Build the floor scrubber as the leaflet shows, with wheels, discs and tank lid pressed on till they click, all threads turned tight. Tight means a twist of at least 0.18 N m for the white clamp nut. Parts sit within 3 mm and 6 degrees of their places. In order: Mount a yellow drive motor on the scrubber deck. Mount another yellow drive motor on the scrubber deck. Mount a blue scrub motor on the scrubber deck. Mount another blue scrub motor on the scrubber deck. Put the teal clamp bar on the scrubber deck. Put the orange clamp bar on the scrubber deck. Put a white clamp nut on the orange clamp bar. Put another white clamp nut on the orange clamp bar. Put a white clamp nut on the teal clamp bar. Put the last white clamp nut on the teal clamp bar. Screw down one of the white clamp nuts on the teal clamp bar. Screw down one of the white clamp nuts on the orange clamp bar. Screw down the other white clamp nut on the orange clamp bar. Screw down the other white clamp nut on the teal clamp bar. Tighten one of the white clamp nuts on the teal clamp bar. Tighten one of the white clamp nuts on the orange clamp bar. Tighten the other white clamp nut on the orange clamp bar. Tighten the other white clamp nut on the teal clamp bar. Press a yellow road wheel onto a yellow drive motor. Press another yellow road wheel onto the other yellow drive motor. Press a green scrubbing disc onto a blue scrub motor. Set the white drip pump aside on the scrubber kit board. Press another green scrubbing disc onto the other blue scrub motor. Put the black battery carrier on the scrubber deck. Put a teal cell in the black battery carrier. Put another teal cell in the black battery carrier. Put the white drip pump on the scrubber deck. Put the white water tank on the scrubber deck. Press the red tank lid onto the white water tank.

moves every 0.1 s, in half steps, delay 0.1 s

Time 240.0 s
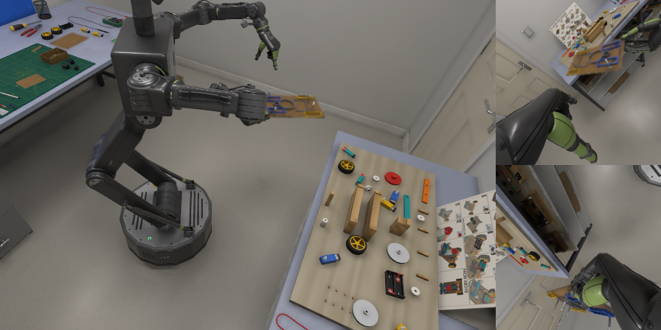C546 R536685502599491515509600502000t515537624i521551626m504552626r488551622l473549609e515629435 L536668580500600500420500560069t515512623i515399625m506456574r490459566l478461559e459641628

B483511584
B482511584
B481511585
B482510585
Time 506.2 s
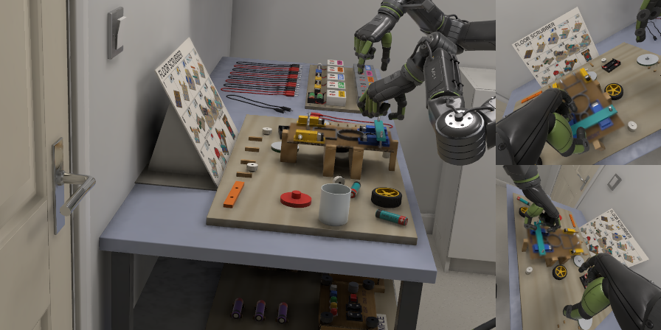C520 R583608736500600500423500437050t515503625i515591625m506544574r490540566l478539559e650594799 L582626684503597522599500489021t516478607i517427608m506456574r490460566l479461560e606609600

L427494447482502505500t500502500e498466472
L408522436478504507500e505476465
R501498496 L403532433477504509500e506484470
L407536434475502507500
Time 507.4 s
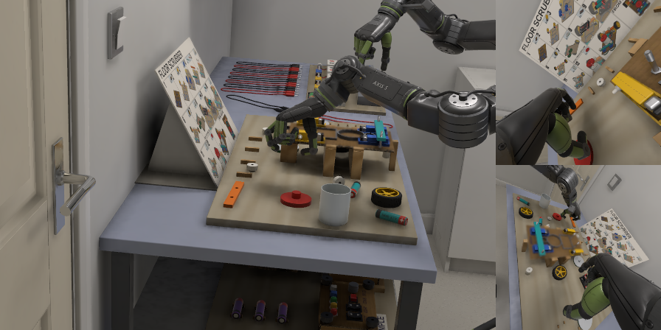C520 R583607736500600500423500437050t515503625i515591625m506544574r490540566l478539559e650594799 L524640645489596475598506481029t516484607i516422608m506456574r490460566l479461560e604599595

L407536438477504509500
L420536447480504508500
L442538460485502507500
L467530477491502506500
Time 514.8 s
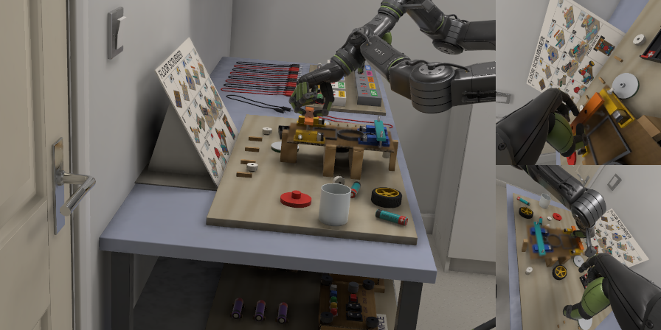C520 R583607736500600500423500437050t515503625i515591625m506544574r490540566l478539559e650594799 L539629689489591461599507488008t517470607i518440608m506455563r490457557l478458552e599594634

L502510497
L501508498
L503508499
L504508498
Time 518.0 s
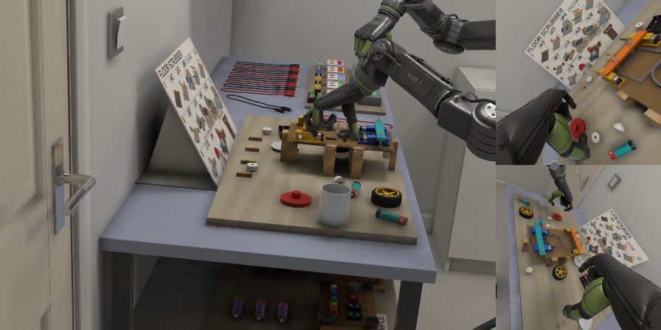C520 R583607736500600500423500437050t515503625i515591625m506544574r490540566l478539559e650594799 L548629640498600496595501468034t515487609i516419611m506457574r490460566l478461559e614599576

L505566467507504497500
L504572491
L502570497
L503562499e509518501
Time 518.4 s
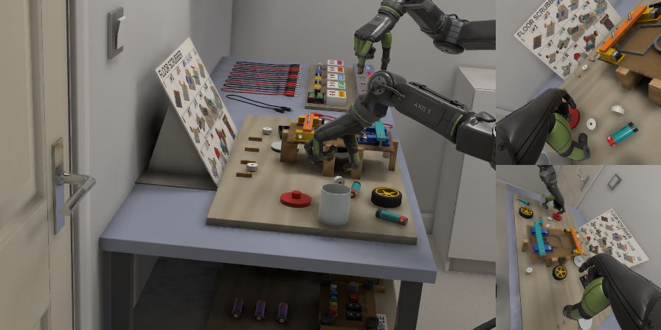C520 R583607736500600500423500437050t515503625i515591625m506544574r490540566l478539559e650594799 L549644634500600500594500465034t515487609i516419611m506457574r490460566l478461559e623604568

L503550499
L503530499
hold
hold
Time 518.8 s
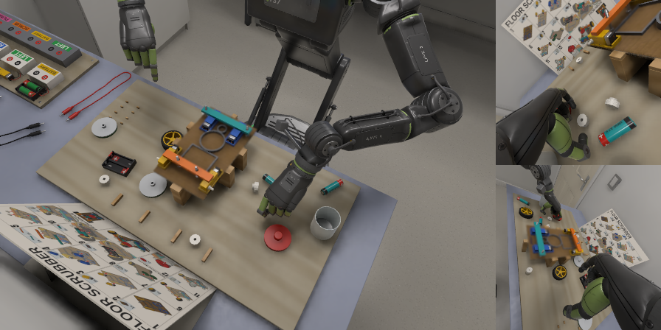C558 R445647419500600500524500403050t515503625i515591625m506544574r490540566l478539559e416633506 L523692345500600500571500570034t515487609i516419611m506457574r490460566l478461559e613646385

hold
hold
hold
L500496502
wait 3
L500506500t501494497i501505497
L502512500
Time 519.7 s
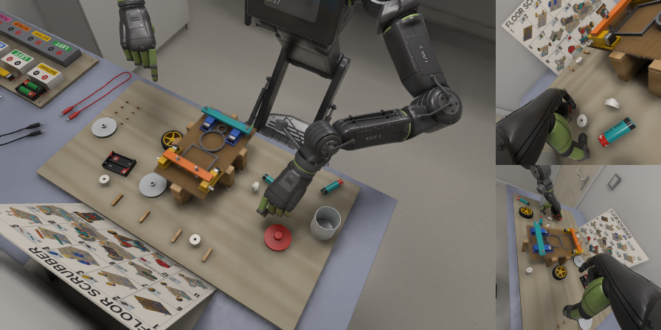C558 R445647419500600500524500403050t515503625i515591625m506544574r490540566l478539559e416633506 L523692345500600500571500570034t516487609i516419610m506457574r490460566l478461559e613646385

L502514500i500505498
L502514500t500495499i500505499
L500514502t500496500i500505500
L502512502i500505500
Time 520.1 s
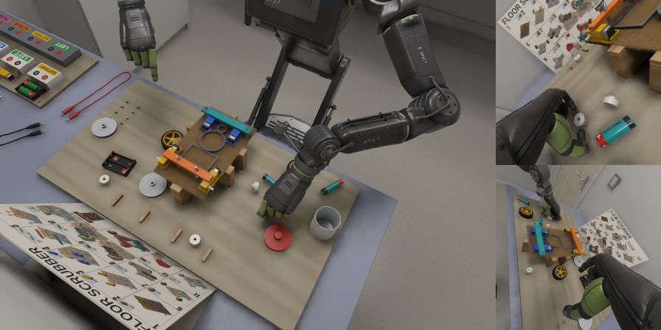C558 R445647419500600500524500403050t515503625i515591625m506544574r490540566l478539559e416633506 L523695344500600500571500570023t516480606i516427607m506457574r490460566l478461559e613648386

L502506502t501498500i501505500
Li501505500
Lt500498500i500505500
Lt500497500i500505500
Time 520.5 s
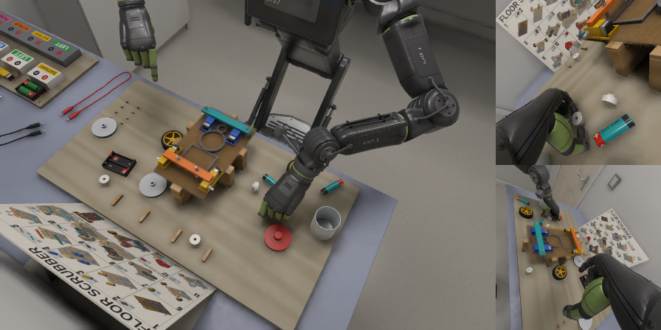C558 R445647419500600500524500403050t515503625i515591625m506544574r490540566l478539559e416633506 L523697344500600500571500570017t517477606i517433608m506457574r490460566l478461559e613649386

Lt500496500i500505500
Lt501496500i501505500
Lt500501500i500501500
Lt500498499i501503498m500500499r500500499l501499499
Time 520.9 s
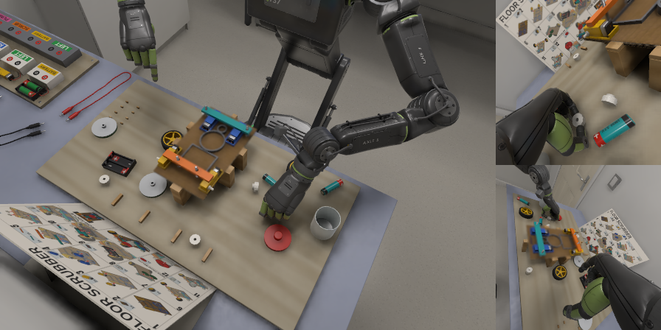C558 R445647419500600500524500403050t515503625i515591625m506544574r490540566l478539559e416633506 L523697344500600500571500570012t517474607i518437608m506457574r490460566l478461559e613648386

Lt500494497i501506496m500500497r500500497l501499497
Lt500491497i501507496
Lt501493497m500500497r500500497l501500497
Lt501492497i502510496m500500497r500500497
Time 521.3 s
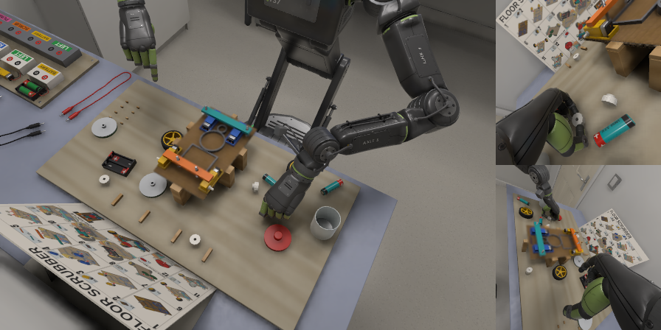C558 R445647419500600500524500403050t515503625i515591625m506544574r490540566l478539559e416633506 L523697344500600500571500570010t517472606i518437607m506457571r490460563l479460557e613648386

Lm500500497l500500498
Lm500500497r500500497l500500498
hold
L500492502m500500497r500499497l500499498
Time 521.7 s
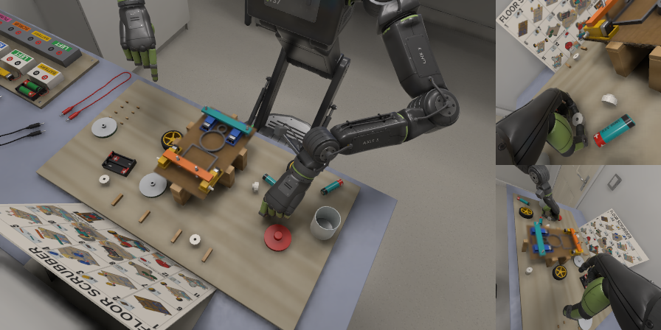C558 R445647419500600500524500403050t515503625i515591625m506544574r490540566l478539559e416633506 L523697344500600500571500570010t517472607i518437608m506457568r490460560l479460554e613648386

L500464500
L498432502m500500497l500499498
L483408505
L460400511m500499498r500499499l500499499
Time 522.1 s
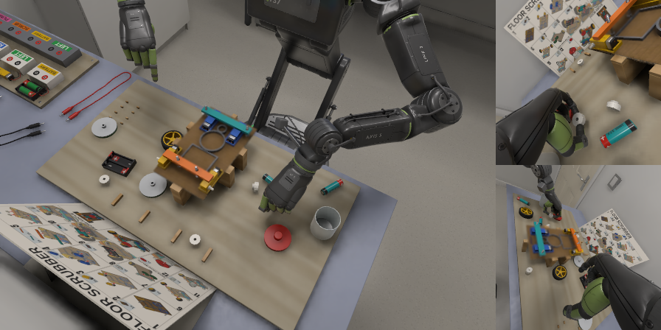C558 R445647419500600500524500403050t515503625i515591625m506544574r490540566l478539559e416633506 L522687345500600500571500570010t517472607i518437608m506457564r490459557l478459552e613646385

L426418518
L401442524e403484472
L388460528m500499500r499498499e392484478
L386464530
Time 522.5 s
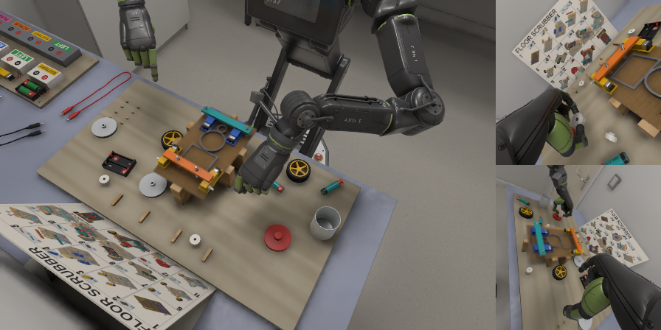C558 R445647419500600500524500403050t515503625i515591625m506544574r490540566l478539559e416633506 L505672349500600500571500570010t517472607i518437608m506456563r490458556l478458551e599642379

L388466530
L396470527
L413480524
L434492517
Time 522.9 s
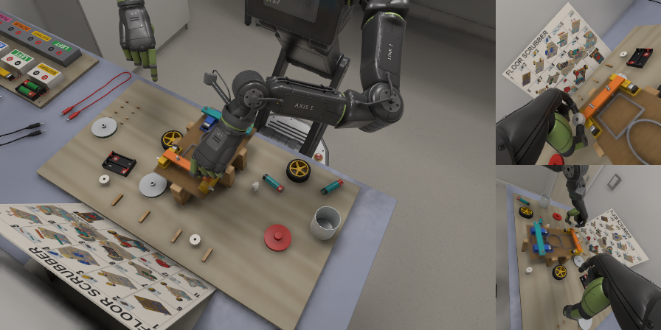C558 R445647419500600500524500403050t515503625i515591625m506544574r490540566l478539559e416633506 L481665355500600501571499570011t517472607i518437608m506455563r489457556l478458551e575638379

L468498509
L493498503
hold
hold
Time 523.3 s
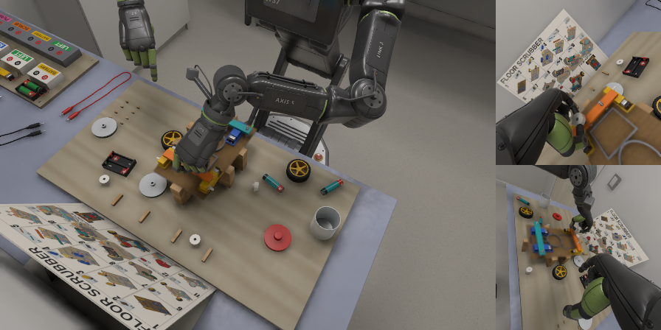C558 R445647419500600500524500403050t515503625i515591625m506544574r490540566l478539559e416633506 L474665357500600500571500570011t517472607i518437608m506455563r489457556l478458551e566637380

hold
hold
hold
hold
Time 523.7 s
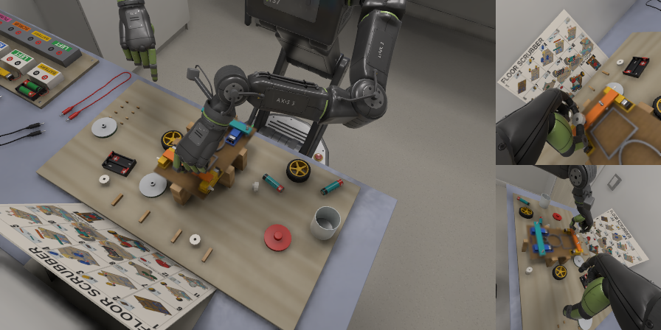C558 R445647419500600500524500403050t515503625i515591625m506544574r490540566l478539559e416633506 L474665357500600500571500570011t517472607i518437608m506455563r489457556l478458551e566637380

hold
L504500501
L502504500
L500506500502500500500
L500508500
L502508500
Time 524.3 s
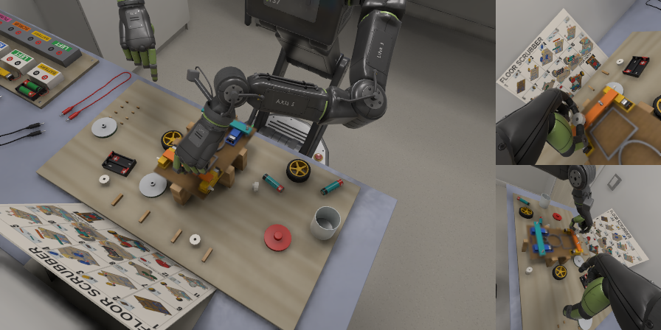C558 R445647419500600500524500403050t515503625i515591625m506544574r490540566l478539559e416633506 L474666357500600501571499570011t517472607i518437608m506455563r489457556l478458551e566638380

L504506501
L504496501
hold
hold
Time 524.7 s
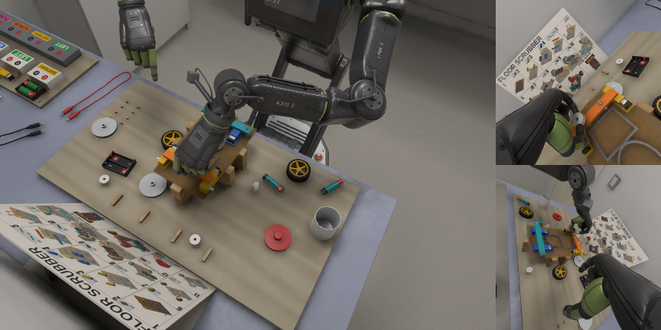C558 R445647419500600500524500403050t515503625i515591625m506544574r490540566l478539559e416633506 L474667357500600501571499570011t517472607i518437608m506455563r489457556l478458551e566638381

hold
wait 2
L504498501
L504500501t502493496i501510496
L504500499
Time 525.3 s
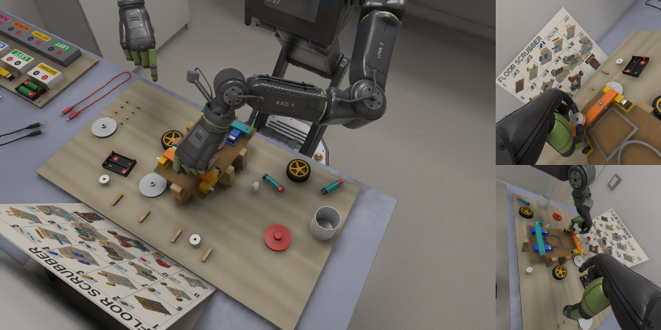C558 R445647419500600500524500403050t515503625i515591625m506544574r490540566l478539559e416633506 L474667357500600501571499570011t517472607i518437608m506455563r489457556l478458551e566638381

L502500498
L502500498
L504500499
L506500499
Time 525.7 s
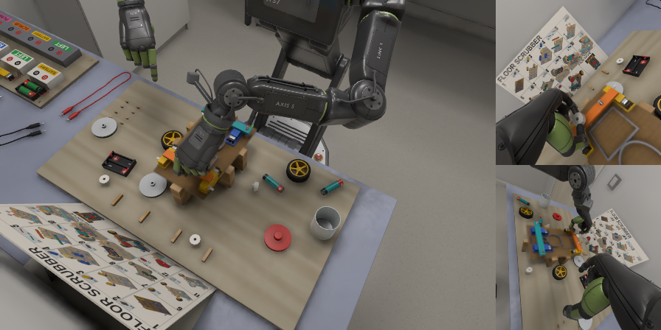C558 R445647419500600500524500403050t515503625i515591625m506544574r490540566l478539559e416633506 L474667356500600501571499570011t518472607i518437608m506455563r489457556l478458551e566638381

L504500499
L502500500
L501502504
hold
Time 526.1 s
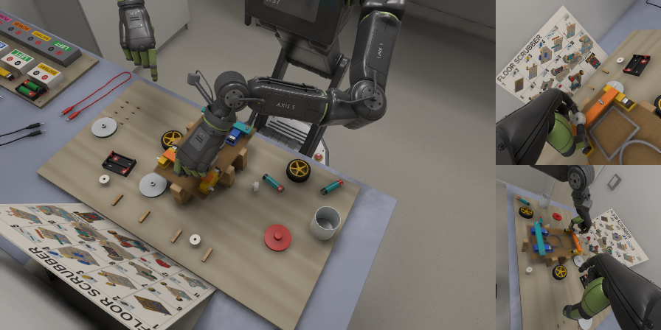C558 R445647419500600500524500403050t515503625i515591625m506544574r490540566l478539559e416633506 L474668356500600501571499570011t518472607i518437608m506455563r489457556l478458551e566638381

L502500502
L502500502
hold
hold
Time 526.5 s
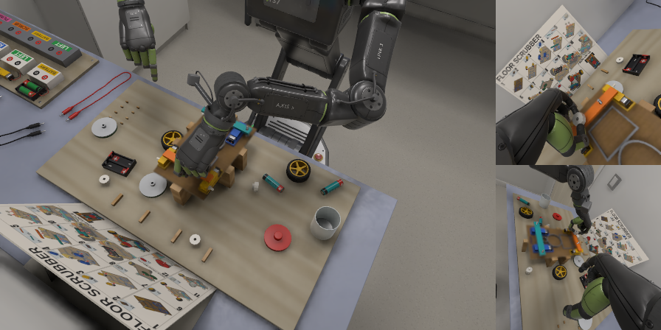C558 R445647419500600500524500403050t515503625i515591625m506544574r490540566l478539559e416633506 L474669356500600501571499570011t518472607i518437608m506455563r489457556l478458551e566639381

L502496502t500494497i501508496
Lt500498499i500503499
Lt500501500i500499500
L504494501t500503500i500497500
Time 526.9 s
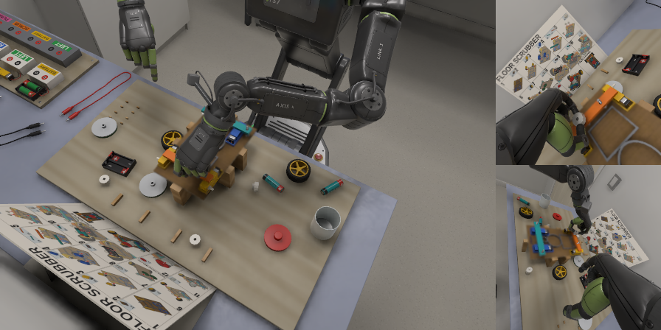C558 R445647419500600500524500403050t515503625i515591625m506544574r490540566l478539559e416633506 L474669356500600501571499570011t518472607i518437609m506455563r489457556l478458551e566639381

L504480501t500506501i500496499
L504466499t499510501i499490499m500501505r500501502l500500502
L502462500t499505499i499492499m500502507r500502506l500501504
L502468500i499496500m500502508r500501504l501502506
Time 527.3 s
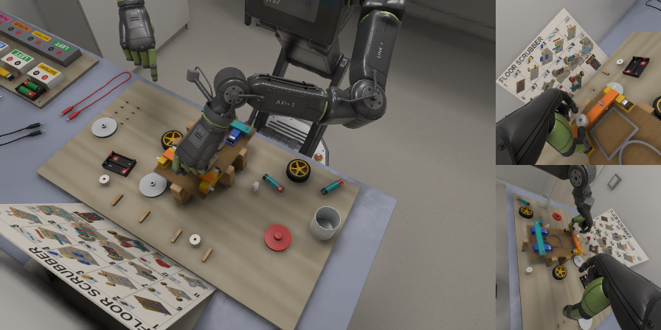C558 R445647419500600500524500403050t515503625i515591625m506544574r490540566l478539559e416633506 L474665356500600501571499570020t518478608i517431608m506455564r490457556l478458551e566637380

L502480500m500500506r501503504l501501503
Lr501502504l500500502
Ll500500502
Lm500500501r500500502
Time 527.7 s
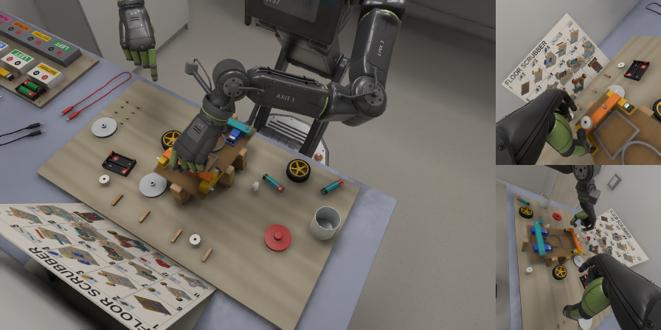C558 R445647419500600500524500403050t515503625i515591625m506544574r490540566l478539559e416633506 L474661356500600501571499570023t517480606i516427608m506456573r490461563l478460556e565635380

L503498496500502500500t499504501i499494500r499499502l501501502
L503500468498508502500t498507504i499493503l501501502
L503504436495514505500t498506503r500499501
L504524405495520507500
